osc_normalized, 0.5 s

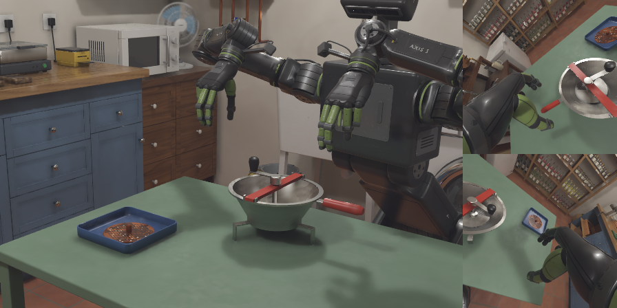R 412 -208 214, -1 0 -100, 99 11 -1, 73, tips 15 3 124, 24 91 125, 7 90 125, -10 40 66, -21 39 59. L 418 149 232, 0 0 -100, -98 -17 0, 83, tips 15 2 124, 23 -96 125, 6 -96 125, -10 -40 66, -22 -39 60. Base. Camera 1407 837 531, -68 -68 -27, -71 70 2

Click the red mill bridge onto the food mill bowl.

[0.000, 0.000, 0.000, 0.000, 0.000, 0.000, -0.51, 0.000, 0.000, 0.000, 0.000, 0.000, 0.000, 0.000, 0.000, 0.000, 0.000, 0.000, 0.000, 0.000, 0.000, 0.000, -0.023, 0.060, 0.019, 0.000, 0.000, 0.000, -0.73, 0.000, 0.000, 0.000, 0.000, 0.000, 0.000, 0.000, 0.000, 0.000, 0.000, 0.000, 0.000, 0.000, 0.000, 0.000, 0.000, 0.000, 0.000]
